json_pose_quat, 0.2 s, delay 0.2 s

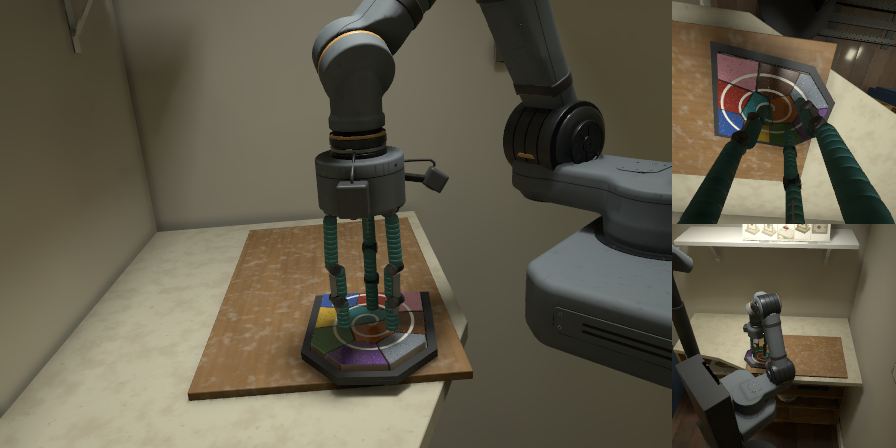R 297 278 911, 0 1 -100, -99 -11 0, 51. Base. Camera -141 721 1243, 70 -64 -33, -69 -72 -8
{"arm": {"position": [0.297, 0.278, 0.911], "rotation": [0.002, -0.744, 0.668, 0.002], "gripper": 0.051}, "base": [0.000, 0.000, 0.000]}

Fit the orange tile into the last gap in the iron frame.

{"arm": {"position": [0.305, 0.286, 0.991], "rotation": [0.076, -0.742, 0.666, -0.010], "gripper": 0.104}}
